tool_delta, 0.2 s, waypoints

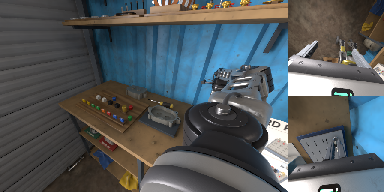R 438 417 561, 0 100 0, 55 0 84, 11. L -413 153 -186, 0 100 0, 53 0 85, 110. Base. Head -58 32. Camera 507, 0 53 85, 100 0 0

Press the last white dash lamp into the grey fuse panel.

R501499512500500500489 L500500500 B500500500 E501500
